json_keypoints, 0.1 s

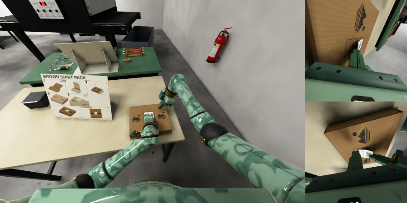R 536 -48 903, -6 40 -91, -99 -14 1, 0. L 467 23 869, 80 6 -60, 60 8 80, 0. Base. Head 0 49. Camera 127 0 1424, 66 0 -75, 0 -100 0
{"right": {"points": [544.0, -95.7, 1012.8, 546.2, -46.5, 903.0, 526.4, -49.2, 903.1]}, "left": {"points": [371.5, 15.5, 941.3, 473.1, 23.4, 877.2, 461.0, 21.8, 861.0]}, "base": [0.0, 0.0, 0.000], "head": [-0.001, 0.852]}

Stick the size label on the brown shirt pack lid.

{"right": {"points": [542.3, -60.5, 1005.1, 545.8, -10.5, 895.5, 525.5, -13.3, 895.5]}, "left": {"points": [371.3, 15.4, 941.8, 472.8, 23.2, 877.5, 460.9, 21.6, 861.6]}, "base": [0.1, -0.2, 0.000]}
